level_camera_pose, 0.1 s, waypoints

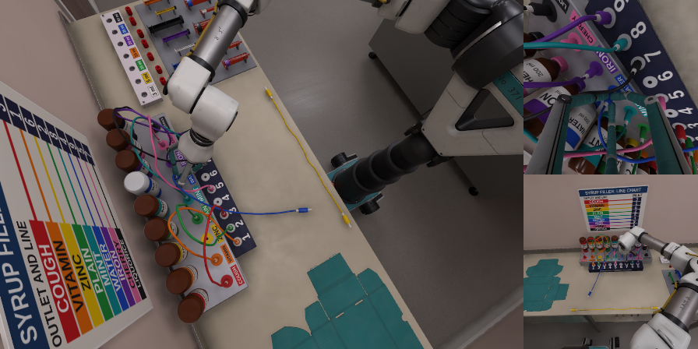R -192 695 180, -45 86 -24, 73 19 -66, 8, tips 0 -11 199, 6 2 198, -11 9 199. Base. Camera 784, 6 96 26, 100 -7 0
R452674295455586476573519434008t500500500i500500500m500500500 B500500500

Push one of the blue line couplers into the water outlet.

R452675295455586476573520434017t500520492i478488489m526483487
